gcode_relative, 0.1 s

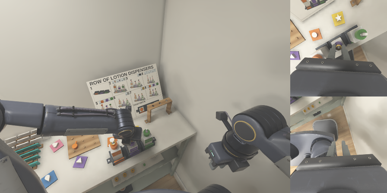R 169 -270 240, 0 0 -100, 0 -100 0, 20. L 374 -4 119, 25 -7 -97, -29 -96 0, 18. Base. Camera 52 -15 697, 71 -12 -69, -17 -98 0

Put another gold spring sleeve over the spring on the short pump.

T2 G91 G1 X0.4 Y0.3 Z-2.0 A0.0 B0.0 C0.0 S14.1
